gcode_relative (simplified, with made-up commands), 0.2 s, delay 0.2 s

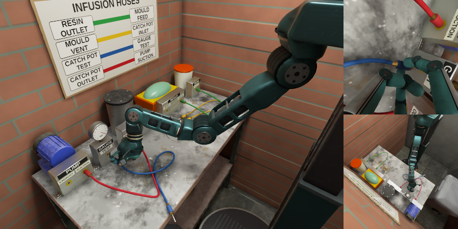R 531 345 51, 47 32 -83, 88 -11 46, 24, tips 0 30 106, 13 7 149, -14 8 150. Base. Camera -16 649 705, 53 -63 -57, -77 -64 0

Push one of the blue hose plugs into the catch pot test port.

G91 G1 X3.7 Y-0.6 Z1.2 A0.9 B6.3 C-0.7 S8.9
